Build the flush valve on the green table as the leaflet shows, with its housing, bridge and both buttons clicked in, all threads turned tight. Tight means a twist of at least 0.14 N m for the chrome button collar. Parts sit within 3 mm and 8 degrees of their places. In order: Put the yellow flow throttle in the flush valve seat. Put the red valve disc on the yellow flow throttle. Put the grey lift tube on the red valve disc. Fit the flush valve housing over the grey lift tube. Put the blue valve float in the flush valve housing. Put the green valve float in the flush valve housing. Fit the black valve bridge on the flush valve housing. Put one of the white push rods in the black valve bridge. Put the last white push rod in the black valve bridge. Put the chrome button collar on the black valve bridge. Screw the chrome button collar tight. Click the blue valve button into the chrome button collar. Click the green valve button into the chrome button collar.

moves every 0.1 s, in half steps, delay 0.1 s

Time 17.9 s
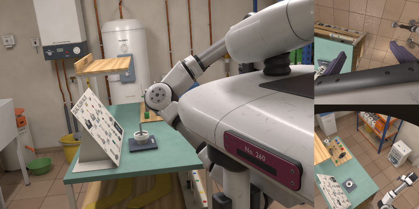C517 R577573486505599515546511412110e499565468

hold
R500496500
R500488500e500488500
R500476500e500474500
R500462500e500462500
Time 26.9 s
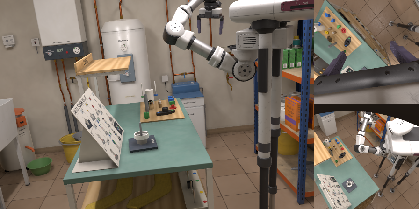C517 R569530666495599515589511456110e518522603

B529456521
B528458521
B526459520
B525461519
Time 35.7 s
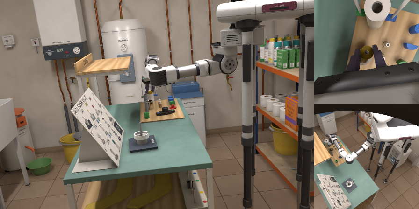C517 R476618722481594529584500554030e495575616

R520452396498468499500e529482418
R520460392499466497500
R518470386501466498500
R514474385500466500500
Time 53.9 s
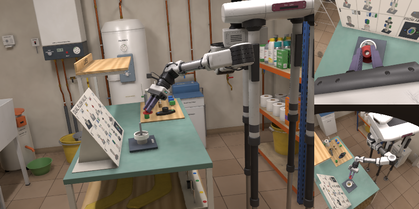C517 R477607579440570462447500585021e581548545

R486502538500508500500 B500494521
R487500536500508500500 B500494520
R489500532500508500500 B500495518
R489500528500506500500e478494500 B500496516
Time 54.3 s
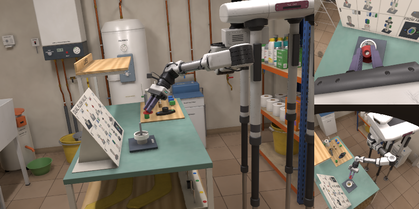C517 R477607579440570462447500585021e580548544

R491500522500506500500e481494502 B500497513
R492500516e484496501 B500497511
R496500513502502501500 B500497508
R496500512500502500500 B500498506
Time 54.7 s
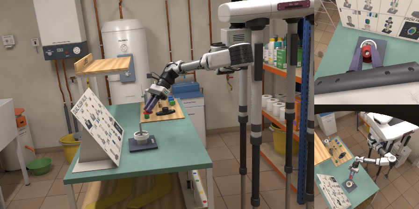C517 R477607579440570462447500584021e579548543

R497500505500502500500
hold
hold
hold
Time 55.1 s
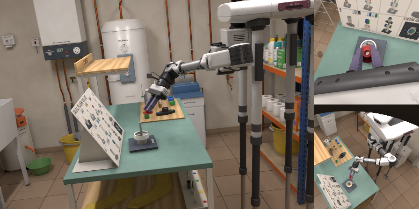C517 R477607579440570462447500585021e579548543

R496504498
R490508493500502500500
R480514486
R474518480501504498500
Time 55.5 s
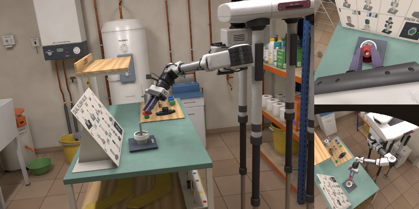C517 R476608578440570463447500585021e579549543

R467522477499506497500
R467524477
R471522481500504500500
R478520485500504500500
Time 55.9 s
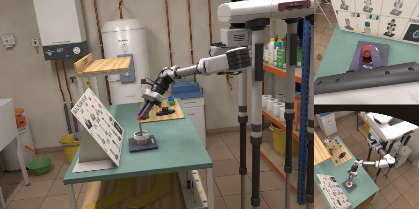C517 R469613574439571464450501586021e577551542

R487516489
R495512497
R500510500
R502510501
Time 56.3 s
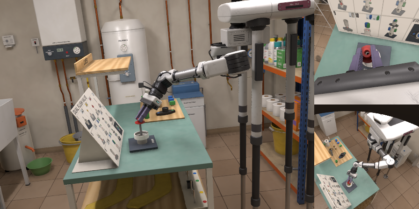C517 R467616572439571465451501587021e575554542

R500508500
R500508500
hold
hold
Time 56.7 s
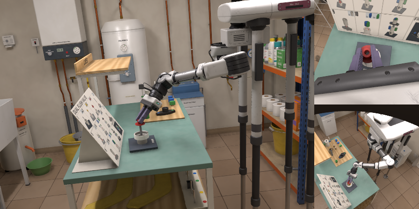C517 R467618572439571465451501587021e575556542

hold
R500504500
R500512500
R499524502e494508499
R499532502
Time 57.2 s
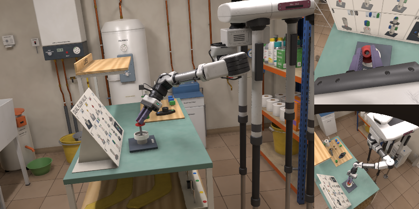C517 R467619572439571465451501587021e575557542

R500536500
R502538501
R502538501
R500536500
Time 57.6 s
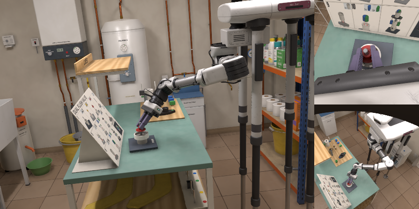C517 R467626572439571465451501587021e574561541

R500526500
R500516500
R502508501
R500504500500500500510
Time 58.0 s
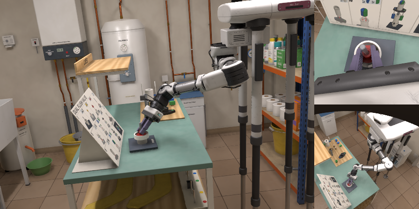C517 R467632572439571465451501587021e573565541

R500500500500500500508
hold
hold
hold
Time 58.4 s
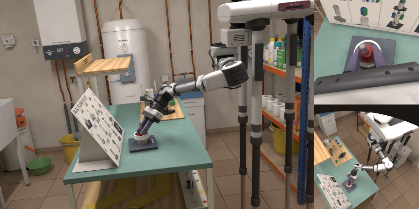C517 R467632572439571465451501587031e573566541

hold
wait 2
R506494505
R515486510
R526474515e519476498
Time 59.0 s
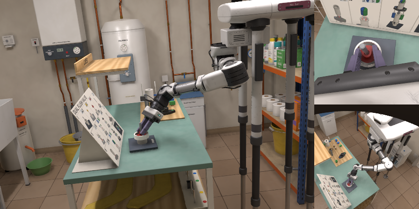C517 R468632572439571465451501587029e573565541

R535466519500500500513e522470500
R537462525e519470503
R531460531501496498500
R515462547503494499500
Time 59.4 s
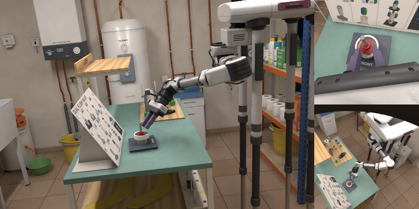C517 R474625576439571465451501587029e577560541

R493466568501494498500
R479472588500498500500e399492515
R474474603500504500500e389490521
R475478610499510502500e391494527
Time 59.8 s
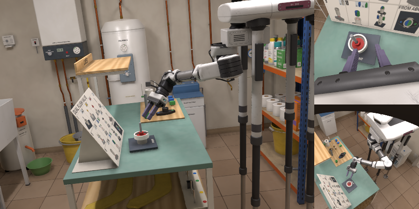C517 R474618590440572464448500585042e565558543

R477480611499516502500e396498536
R479480615499518502500e401494538
R481482616499520502500
R486484615498524504500
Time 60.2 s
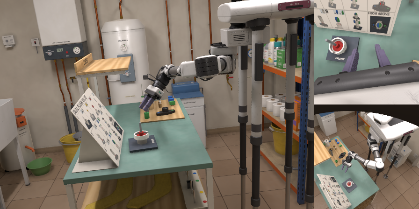C517 R469613613436571469457500590042e544556550

R490482615499526506500
R495484618499528506500
R499486620499530506500e425492561
R503488620499532506500
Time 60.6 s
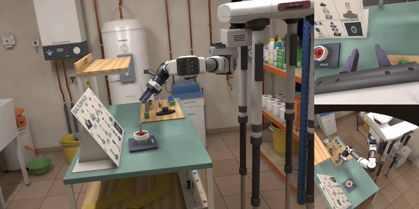C517 R467610637429568480473500596042e526556561

R511488619501534507500
R518492618500536509500
R522496618500538509500
R527500618501538507500e451502567
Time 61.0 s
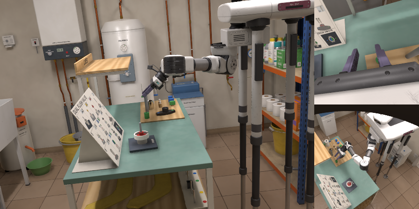C517 R469608662423564498497500600042e512556574

R529506617503538508500e455506565
R528518610504536506500e460512563
R522530596502532505500
R510542570501522503500
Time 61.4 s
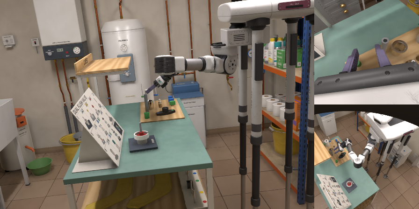C517 R475609686422560519523500597042e503557588

R501548543501514503500
R497544521502508501500
R497530505
R500516500
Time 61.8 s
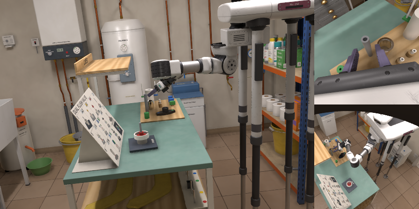C517 R476618697424558528535500594042e499563595

hold
hold
hold
R495504502
R489510504
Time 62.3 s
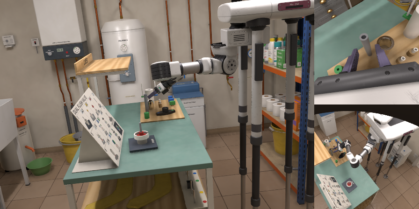C517 R476620697424558529535499594042e499565595

R481518506e497506510
R474526507499498502500e494506513
R471528510e494514513
R471530510e495516511
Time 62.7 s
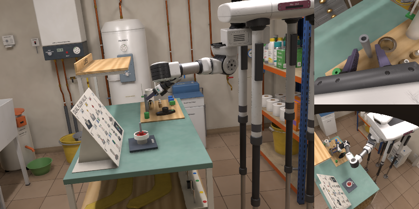C517 R472624698423558528534500594042e498566596

R476520508e497514505
R486512506e497506505
R495508502
hold
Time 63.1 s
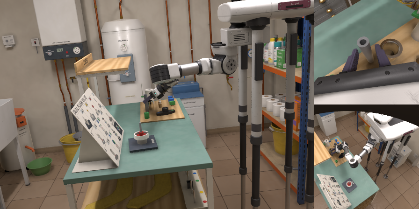C517 R467628700423558528534500594042e497569598

R500500500
R502500501500500500474
hold
R500500500
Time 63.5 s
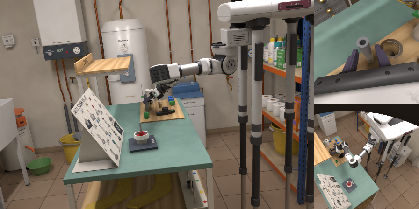C517 R467629700423558528534500594039e497569598

hold
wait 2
R500498500
R500494500
R500488500
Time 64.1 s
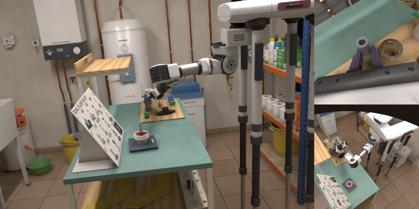C517 R467628700423558528534500594021e497569598

R500480500
R500472500
R500466500
R498466499
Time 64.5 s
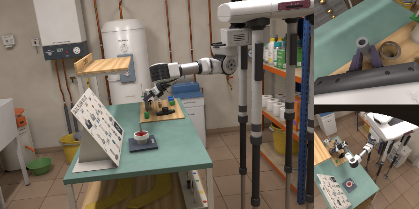C517 R467625700423558528534500594021e498567598

R498474499
R500484500
R500492500
R500496500
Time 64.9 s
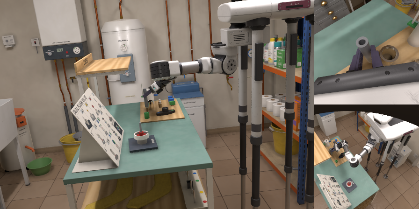C517 R467619700423558528534500594021e498564597

hold
hold
R501492498e502486501
R501480494
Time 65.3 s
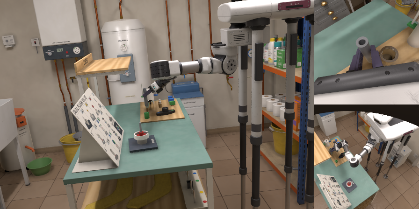C517 R467619700423558528534500594021e498564597

R497464479500496500500
R493454459500490500500
R492452429500480500500
R490456406500474500500e536466440
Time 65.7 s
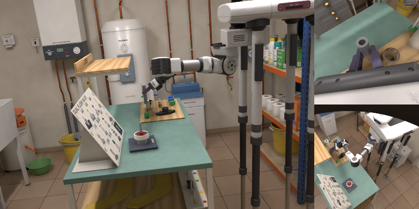C517 R467612695423558525531500595021e500559593

R489464392500470500500e543470436
R488472385500468500500e548478434
R489478383500466500500e550484440
R489480383500466500500e553482442
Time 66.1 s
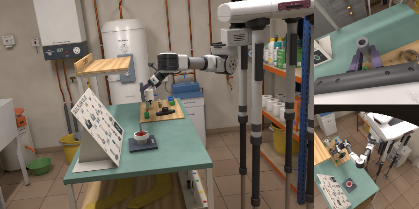C517 R465604674419558510512500599021e509553580

R490484384497468501500
R491486382497468501500
R493488383500468500500
R496490382500470500500e569490445
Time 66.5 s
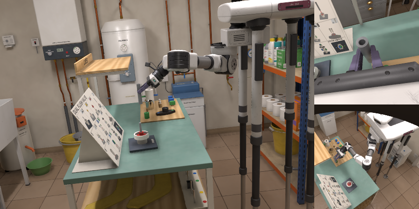C517 R462601650419558490488500599021e520550567

R497492383500474500500
R499490384500476500500
R498490386500478500500
R498492386500482500500e587496458
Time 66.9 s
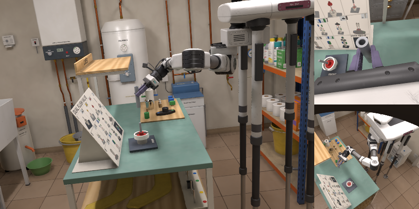C517 R462599625422558475469500595021e536549555

R501492385500484500500e595494460
R505492386499488502500e599496466
R506494389499490502500e599500471
R505496391498492499500
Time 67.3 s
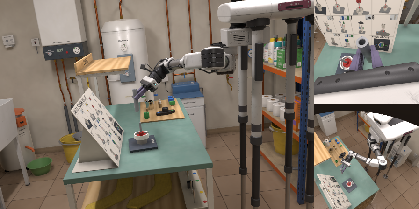C517 R462597602426558466459500591021e555549547

R508502406500494500500
R509508427500496500500
R509512451
R506510470
